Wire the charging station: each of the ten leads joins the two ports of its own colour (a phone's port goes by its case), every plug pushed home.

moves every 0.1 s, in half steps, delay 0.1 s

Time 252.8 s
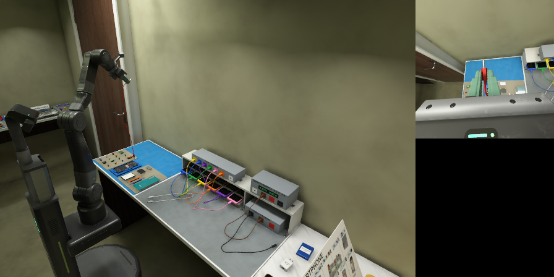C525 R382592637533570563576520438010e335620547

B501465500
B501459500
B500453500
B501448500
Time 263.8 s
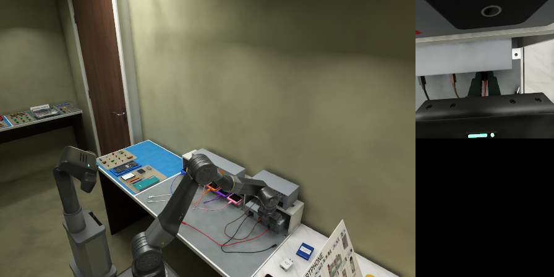C525 R585747502518596520572500431010e497642473

R498498499500500500500
hold
hold
hold
R498498499500500500514
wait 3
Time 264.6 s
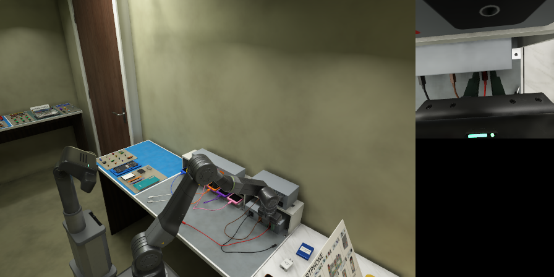C525 R585747502518596520572501431024e497642473

hold
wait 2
R486482488
R477464477
R477434471500502500500
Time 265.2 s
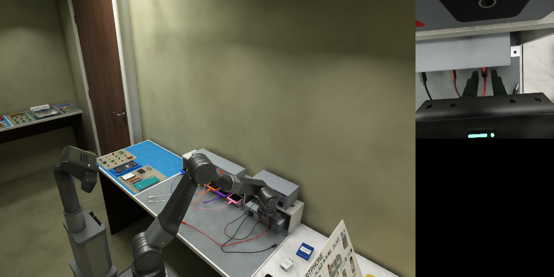C525 R584745500518596520572501431024e496641472

R485414472500506500500
R492408477500508500500
R499416482499508502500
R504434480497508501500
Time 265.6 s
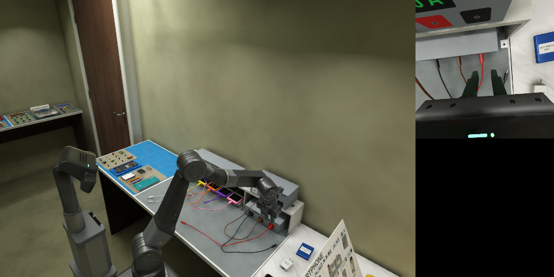C525 R581727495519596519569501428024e487634467

R504460476498510499500
R504504469500514500500
R505544463500516500500
R506572459500518500500
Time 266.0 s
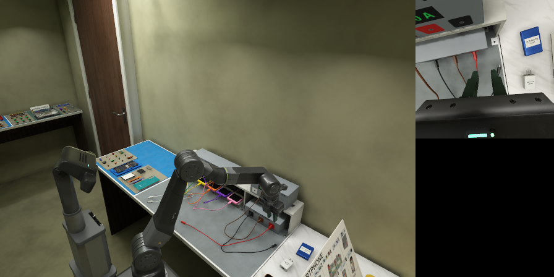C525 R583725487520597516561500421024e486633464

R505580457500518500500
R505574461498518499500
R504558469498514499500
R501540477500510500500
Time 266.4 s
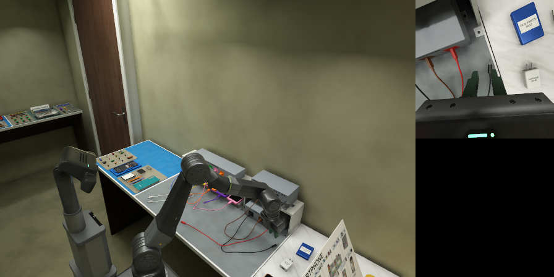C525 R585739480522597513551500414024e491636464

R500524485501506498500
R499510493
hold
hold
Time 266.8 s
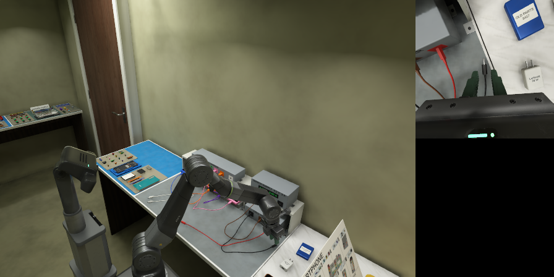C525 R585744477523597513548500412024e494637463

R497498501
hold
hold
R497498501
R497498501500502500500
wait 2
R499514502
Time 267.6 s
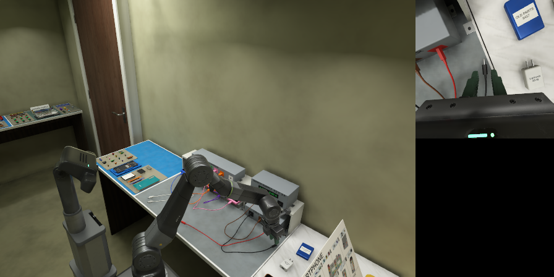C525 R585744477523597512547500412024e494637464

R503528503500498500500
R501528503
R500520500
R498510499
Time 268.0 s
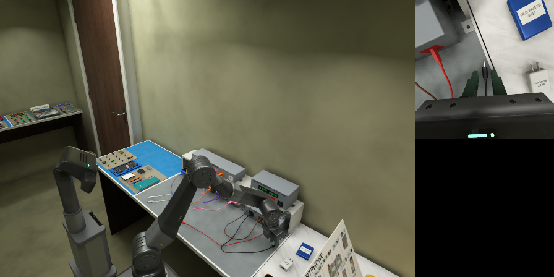C525 R586750478523597512548500412024e497639465

hold
hold
hold
R497502501
R496506500
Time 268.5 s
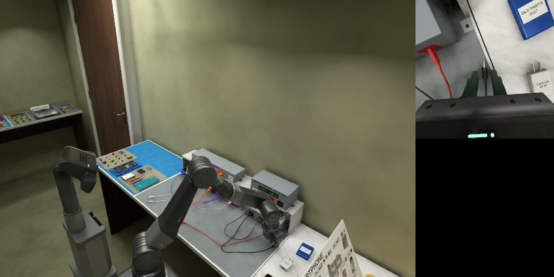C525 R586751478523597512548500412024e498640465

R496506498
R498506499
R498506499
R496506500
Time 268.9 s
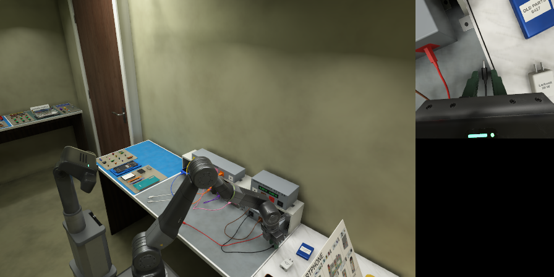C525 R586753478523597512548500412024e498640465

hold
hold
R498498499
hold
R498498499500500500476
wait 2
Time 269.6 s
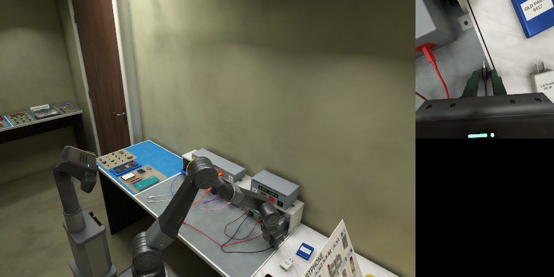C525 R586754478523597512548500412024e499641465

hold
hold
hold
R497478501
R496452505500498500500
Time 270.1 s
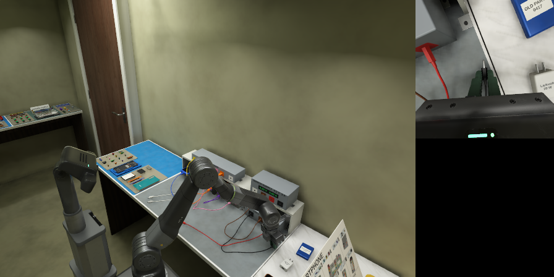C525 R586753478522597512548500412010e499641465

R494426519500492500500
R493408534501484498500
R492396546502478496500
R490392554502474496500
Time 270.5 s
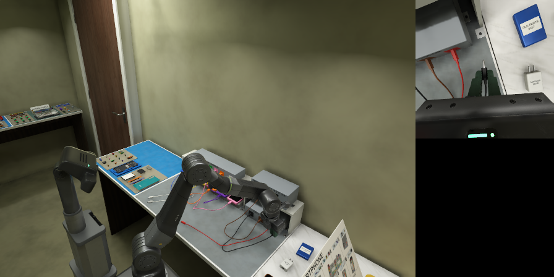C525 R585736483522596515555500417010e492636464

R490400556501474498500
R496414552503478499500
R510444550503484499500
R522474546501490498500
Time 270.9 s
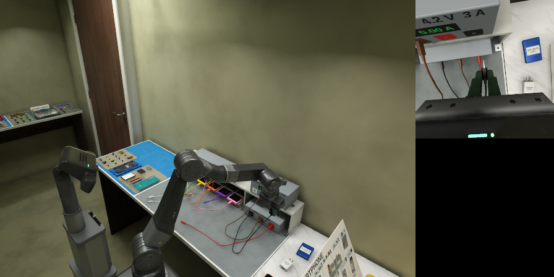C525 R584716495521596520569500428010e485633465

R523496538
R517504522500498500500
R507502509
R501500503
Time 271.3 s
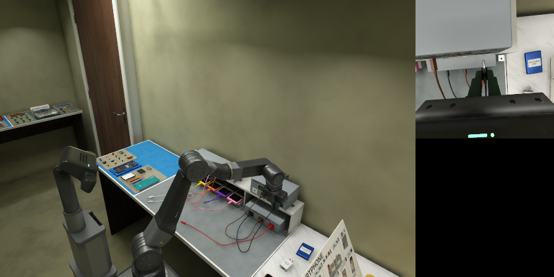C525 R589715502520596520572500430010e489635469

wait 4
R496498498
hold
hold
R498498499
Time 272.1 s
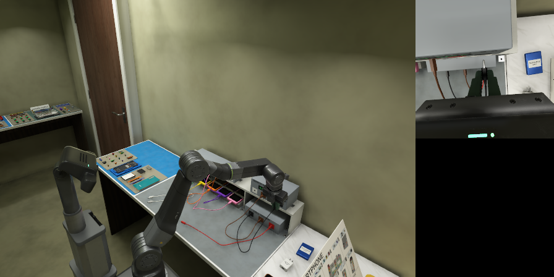C525 R589715502520596520572500430010e489636469

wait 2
R501498503503500499500
R504496506
R504496506
R504498506
